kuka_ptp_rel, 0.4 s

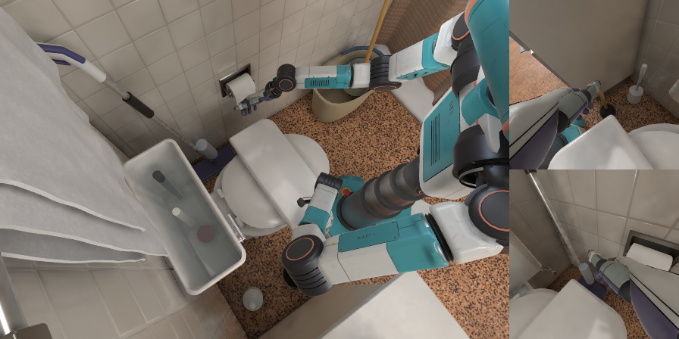R joints 15 21 -13 76 38 -47 43, 547 -202 135, 4 63 -77, 86 -42 -30, 0, tips 65 96 79, 23 88 110, 5 92 116, -13 86 111, -33 76 96. L joints 64 25 -129 105 -131 79 60, 280 152 111, 40 -4 -92, 60 -75 30, 0, tips 65 -96 80, 23 -88 109, 5 -91 116, -13 -86 111, -33 -76 96. Torso joints 341. Camera 426 351 1177, 6 -32 -95, -98 -20 0

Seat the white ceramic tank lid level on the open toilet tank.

R: PTP_REL {A1 1.05, A2 -1.37, A3 -0.72, A4 -5.75, A5 -0.39, A6 3.89, A7 -1.84}
R: SET_index({index_x 0.0, index_y 3.0, index_z 0.0})
R: SET_middle({middle_x 0.0, middle_y 3.0, middle_z 0.0})
R: SET_ring({ring_x 0.0, ring_y 3.0, ring_z 0.0})
R: SET_little({little_x -1.0, little_y 2.0, little_z 0.0})
L: PTP_REL {A1 -2.05, A2 -2.14, A3 -1.22, A4 -2.24, A5 -2.06, A6 1.73, A7 0.02}
L: SET_index({index_x 0.0, index_y -3.0, index_z 0.0})
L: SET_middle({middle_x 0.0, middle_y -3.0, middle_z 0.0})
L: SET_ring({ring_x 0.0, ring_y -3.0, ring_z 0.0})
L: SET_little({little_x 0.0, little_y -2.0, little_z 0.0})
